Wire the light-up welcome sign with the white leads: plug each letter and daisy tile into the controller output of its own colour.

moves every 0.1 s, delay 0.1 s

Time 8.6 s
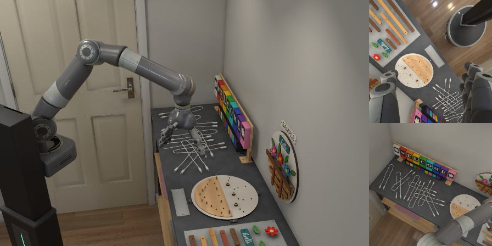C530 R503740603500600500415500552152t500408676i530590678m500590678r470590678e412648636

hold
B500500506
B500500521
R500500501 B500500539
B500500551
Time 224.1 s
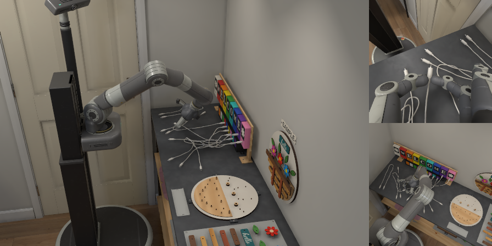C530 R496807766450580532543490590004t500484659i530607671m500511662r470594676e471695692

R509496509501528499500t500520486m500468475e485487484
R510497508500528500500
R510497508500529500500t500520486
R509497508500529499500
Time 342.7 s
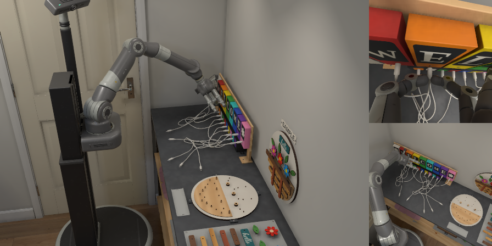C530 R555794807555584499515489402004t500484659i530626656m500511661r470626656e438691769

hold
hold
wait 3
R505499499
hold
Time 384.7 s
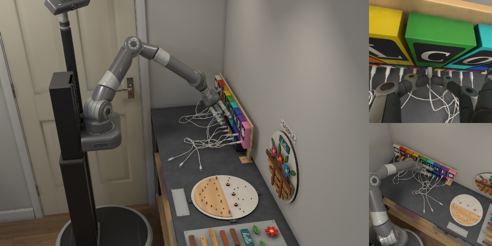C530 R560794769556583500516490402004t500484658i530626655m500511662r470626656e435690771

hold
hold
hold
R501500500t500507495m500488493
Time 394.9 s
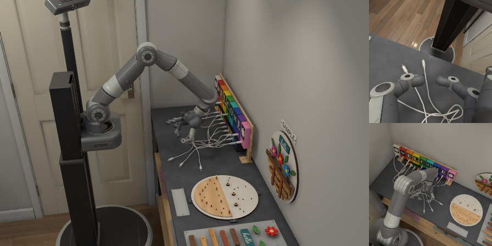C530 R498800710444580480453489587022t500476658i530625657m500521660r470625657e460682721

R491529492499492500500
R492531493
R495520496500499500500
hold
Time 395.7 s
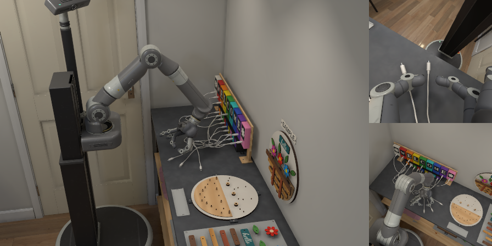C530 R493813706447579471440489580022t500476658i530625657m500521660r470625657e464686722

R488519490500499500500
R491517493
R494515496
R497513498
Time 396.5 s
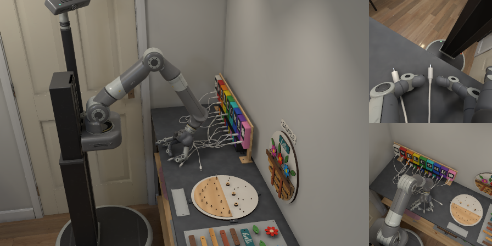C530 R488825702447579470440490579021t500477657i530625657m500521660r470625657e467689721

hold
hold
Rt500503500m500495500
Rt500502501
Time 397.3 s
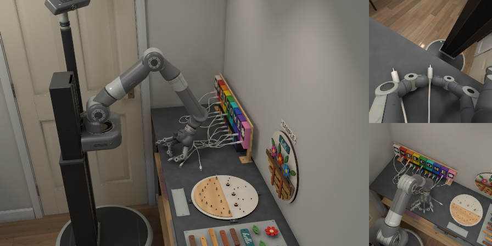C530 R488825702447579470440490579005t500484658i530625657m500512660r470625657e467689721

Rt500506496i500496503m500488493r500496503
Rt500513491i500493506m500478484r500493506
Rt500518488i500493506m500471478r500493506
R500498500i500492506r500492506
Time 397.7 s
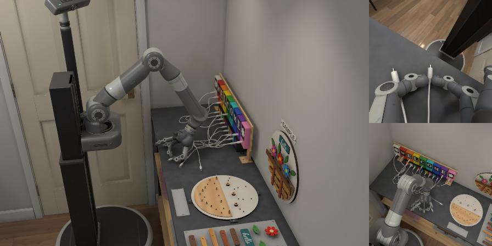C530 R488825702447579470440489579004t500484658i530621660m500512660r470622659e467689721

R500493499t500519487i500492506m500470478r500492506
R500490499t500520487i500492506r500492506
R500489500t500519487i500492505m500472480r500492505
R500488500t500516490i500492505m500476484r500492505
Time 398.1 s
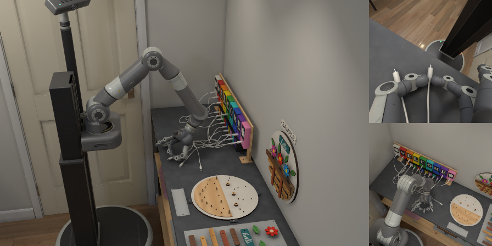C530 R488822702447579470440489579004t500484659i530611668m500511660r470613666e465687721

R500488500t500512492i500492505m500481488r500492505
R500491500t500510494i500492505m500485491r500492505
Ri500491504r500492505
Ri500495502r500491504
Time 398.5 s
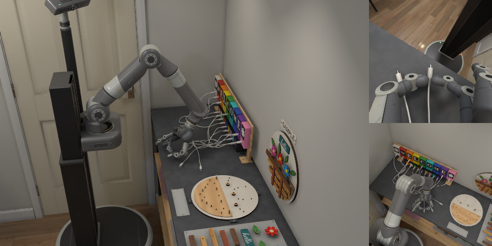C530 R488817702447579470440489579004t500484659i530603673m500511661r470605671e463685721

Ri500497501r500493503
Ri500497501r500495502
R503495502500507500500e500500501
R507487506500518500500
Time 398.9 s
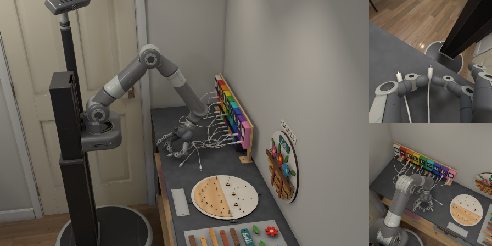C530 R488817702446579471441489580004t500484659i530596676m500511661r470595676e463685721

R510482509500526499500
R512481509500530499500t500511493m500484490
R511481510501530500500t500513492m500481488
R511481510501529500500t500515490m500478485
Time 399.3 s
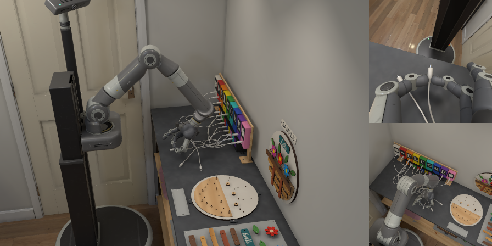C530 R492810706441580490471490595004t500484659i530594676m500511661r470595676e463685717

R511482509500529500500t500517489m500475483
R510484509500529500500t500518487m500473480
R512486510501529499500t500520486m500470478
R513489510501530499500
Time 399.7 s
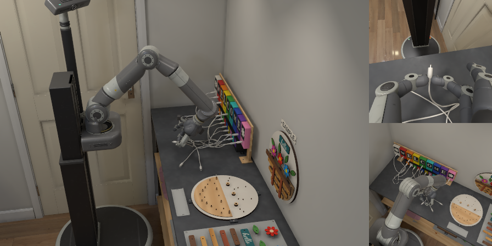C530 R497802711443580517515490598004t500484659i530594676m500511661r470595676e462683711

R513493510500530500500e495495497
R514496511500529500500e494495500
R514497512500529499500e492493499
R513497511500529499500e490491500
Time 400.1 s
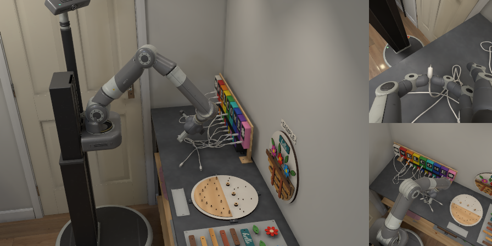C530 R503799716457581540557490581004t500484659i530594676m500511661r470595676e460680709

R513496511500529499500
R514497512500529499500
R513497512499529499500
R513497512499529499500
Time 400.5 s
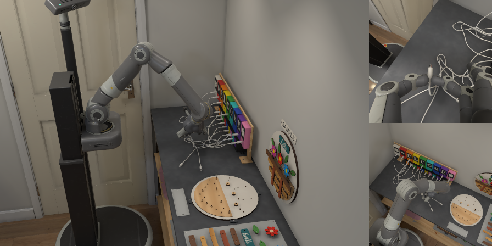C530 R511797722482581556590490543004t500484659i530594676m500511661r470595676e453675711

R513497513500529499500
R513497513500529499500
R513497513499529499500
R513496513499528500500e479489515
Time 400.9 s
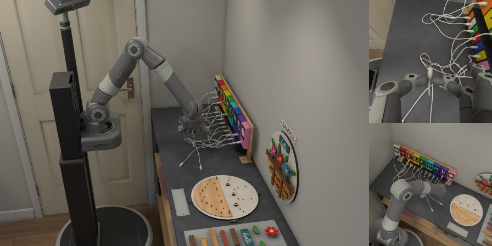C530 R517796727505581558599490505004t500484659i530594676m500511661r470595676e447671714

R513496514499528500500
R513497515499529499500
R513497515499529499500
R513497514499529500500
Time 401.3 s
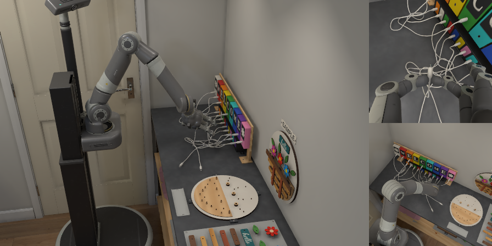C530 R524794734532582547590490457004t500484659i530594676m500511661r470595676e436666721

R514497515499529500500
R514497515499529500500
R515498515498527500500
R517498515498523500500
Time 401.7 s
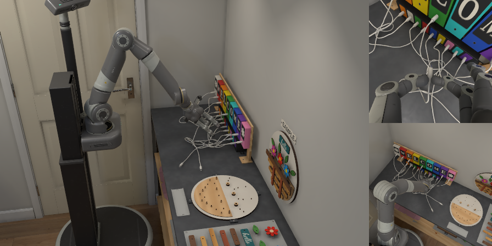C530 R530793739547583531566491425004t500484659i530594676m500511661r470595676e431664726

R519499514499520499500
R523500513499518499500
R526500514499517500500
R529500515500516500500
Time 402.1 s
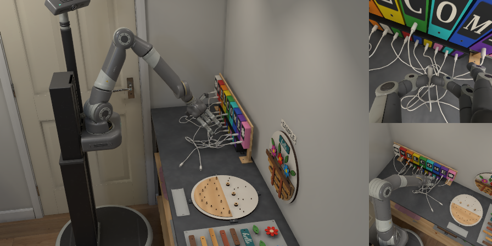C530 R539793744554583513538490408004t500484659i530594676m500511661r470595676e431667738

R532501514500514499500
R532502510499510499500
R529504508499506500500
R521504506500503500500
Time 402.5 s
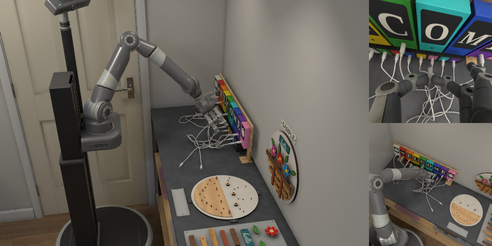C530 R553794749555583502519489402004t500484659i530594676m500511661r470595676e434680760

R510502502t500519486m500472480
Rt500517487m500474482r500499501
R499499500500500499500t500514490i500496502m500479487r500496502
Rt500511492i500495502m500484490r500495502
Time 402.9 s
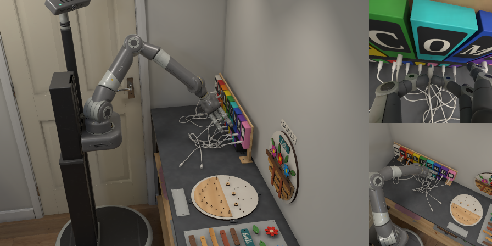C530 R559795751555583500516489402004t500484659i530594676m500511661r470595676e437686764

R500500499t500510493i500498501m500485491r500498501
Ri500514493r500514493
Ri500518490r500518490
Ri500518490r500518490
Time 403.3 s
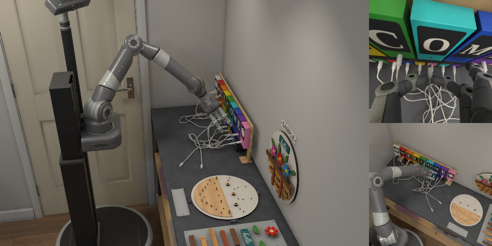C530 R559795750556583500516489402004t500484658i530594676m500511661r470594677e437685764

Ri500517489r500517488
Ri500514490r500515489
Ri500512491r500512491
Ri500508493
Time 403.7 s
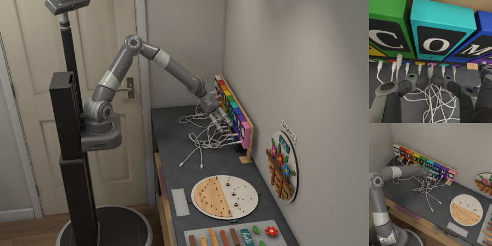C530 R559795750556583500516489402004t500484658i530617663m500511661r470617663e437685764

Ri500506496r500505496
hold
hold
R507499502
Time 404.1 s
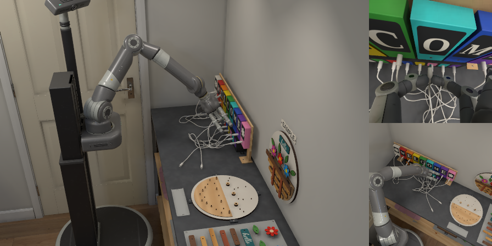C530 R559795750556583500516489402004t500484658i530626656m500511661r470625656e437685764

R513499503
R512500502
R507500500
R505499500
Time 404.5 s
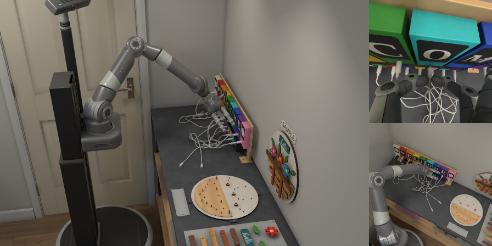C530 R563794751556583500516489402004t500484658i530626656m500511661r470625656e440688765

R504499500
R505500500
hold
hold
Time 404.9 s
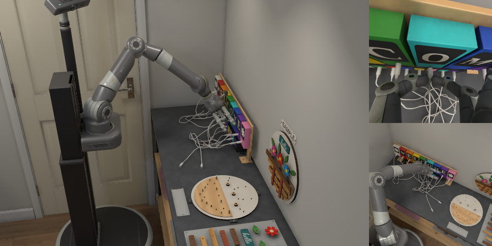C530 R564794751556583500516489402004t500484658i530626656m500511661r470625656e440689765

hold
R502500500t500508495m500488493
R501500499t500503498m500496498
Rt500499500m500501500
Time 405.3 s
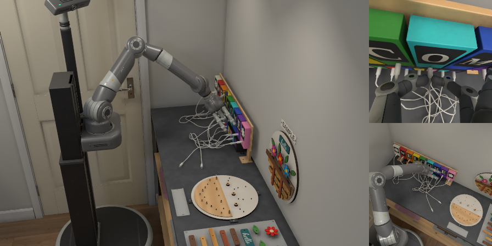C530 R564794751556583500516489402004t500484658i530626656m500511661r470625656e440689765

R501501500501500499500t500498500m500502500
R501503500502501496500t500496500m500504500
R501505499502501493500t500495500m500505500e501492490
R500505500502501493500t500493500m500509499e503490486
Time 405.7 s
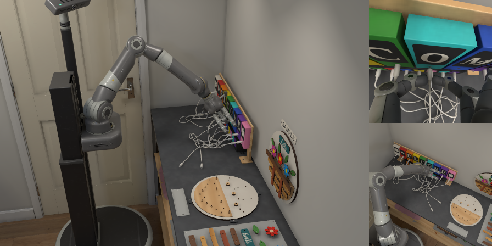C530 R565795751560580501514490402010t500481658i530626656m500515661r470626656e441687762

R499504500501501495500t500495500i500499501m500507499r500499501e504489484
R501502501501500495500t500497500m500504499e506489480
R502502501502500495500
R500502499501501497500e508489475
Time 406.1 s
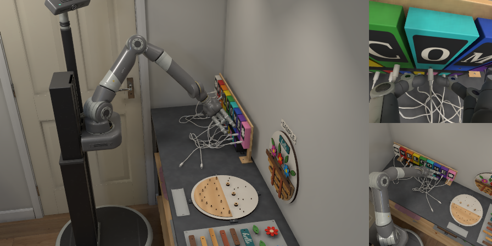C530 R565797751566575502513491401021t500477658i530625657m500521660r470625657e442683756

Re503495488
R499500500
hold
hold
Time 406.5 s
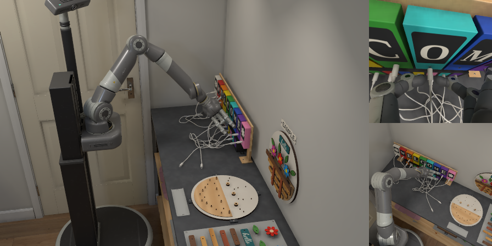C530 R565797751567574502512491401021t500477658i530625657m500521660r470625657e444680749

hold
hold
hold
hold
R499498500
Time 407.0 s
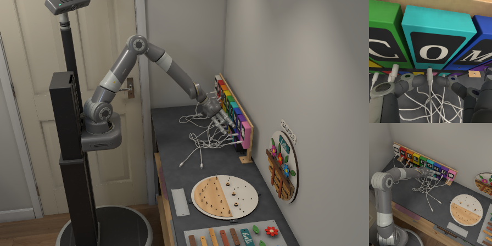C530 R565797751567574502512491401021t500477658i530625657m500521660r470625657e444680749

R499496500
R499497500e498499502
hold
hold
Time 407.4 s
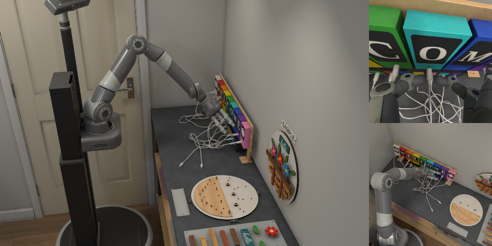C530 R565796751567574502512491401021t500477658i530625657m500521660r470625657e444680749

R500500500
hold
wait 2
R500500499
hold
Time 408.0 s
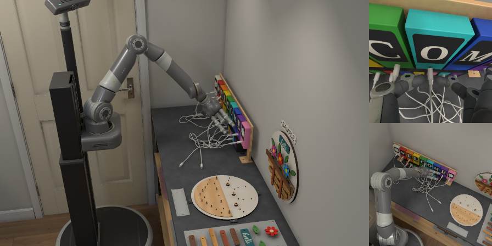C530 R565796751567574502512491401021t500477658i530625657m500521660r470625657e444680750

hold
hold
Rt500507500m500495500
hold
Rm500495500
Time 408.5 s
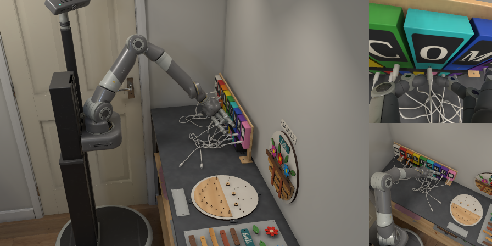C530 R565796751567574502512491401014t500481658i530625657m500518660r470625657e444680750

R500500499t500504500m500495500
Rt500503500m500495500
Rt500498500m500495500
Rt500505496i500497503m500490494r500497503
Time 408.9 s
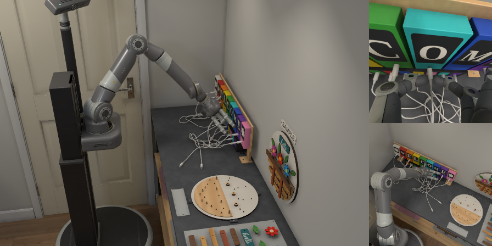C530 R565796751567574502512491401007t500483658i530625657m500514661r470625657e444680750

Rt500512491i500493506m500480486r500493506
Rt500519487i500493506m500473479r500493506
Rt500518488i500492506m500475481r500492506
Rt500519488i500492506m500473481r500492506
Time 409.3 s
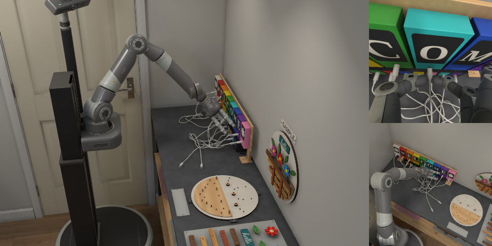C530 R565796751567574502512491401005t500484657i530618663m500512659r470617663e444680750

Ri500492506r500492506
Rt500519488i500492505r500492505
Ri500492505r500492505
Ri500492505r500492505
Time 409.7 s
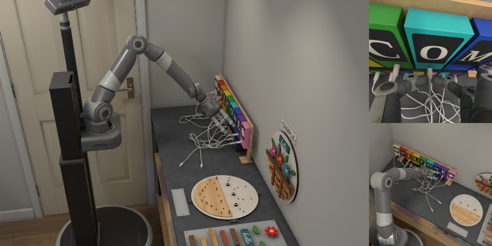C530 R564796751567574502512491401005t500484658i530610668m500512659r470608669e444680750

Ri500513490r500517488
Ri500517487r500517488
Ri500516487r500515488
Ri500511490r500508492
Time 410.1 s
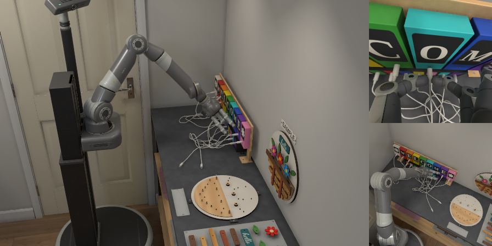C530 R564796751567574502512491401004t500484658i530622660m500512659r470620661e444680750

Ri500503497
Ri500502498r500506494
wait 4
R501502499
R502503499
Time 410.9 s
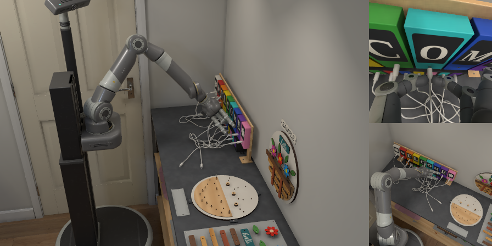C530 R564796751567574502512491401004t500484658i530624658m500512659r470621660e444680750

R505502500
R509501500
R512500500
R514498500
